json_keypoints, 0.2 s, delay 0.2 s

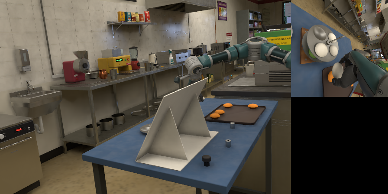R 608 -260 135, -27 -27 -92, 72 -69 -1, 34, tips 15 12 124, 15 77 125, 6 44 68, -10 41 61, -22 40 55. Base. Camera 63 1018 440, 56 -80 -20, -83 -55 -9
{"arm": {"points": [641.3, -226.9, 246.0, 589.0, -241.0, 135.6, 627.6, -278.1, 135.0], "thumb": [15.2, 12.1, 124.5], "index": [15.4, 77.1, 125.1], "middle": [6.4, 44.1, 68.4], "ring": [-9.8, 40.8, 61.1], "little": [-21.7, 40.3, 55.4]}, "base": [0.0, 0.0, 0.000]}

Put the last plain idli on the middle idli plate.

{"arm": {"points": [714.6, -163.5, 249.5, 674.7, -192.7, 138.5, 707.9, -212.0, 138.3], "thumb": [15.3, 16.9, 124.3], "index": [15.7, 72.9, 124.7], "middle": [6.4, 44.2, 68.4], "ring": [-9.9, 40.8, 61.0], "little": [-21.4, 40.4, 55.3]}}
